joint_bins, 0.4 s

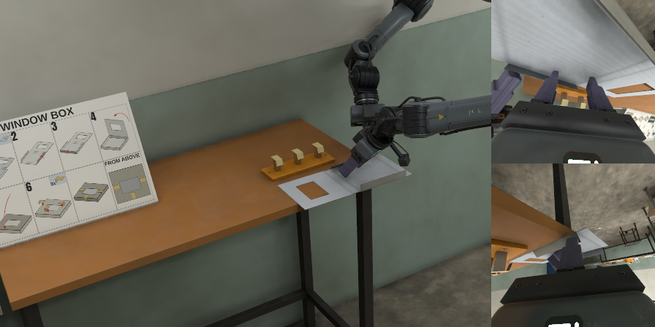R joints -22 43 -8 107 -47 -15 21, 339 -241 826, 35 54 -77, -84 54 0, 0. L joints 27 -2 -59 66 -31 -35 23, 434 -203 819, 21 -59 -78, 94 34 0, 55. Torso joints 523. Base. Camera 1454 1162 1709, -41 -79 -45, -86 50 -9

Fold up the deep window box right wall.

137 123 121 125 127 122 128 0 128 128 128 128 128 128 128 149 128 128 128 128
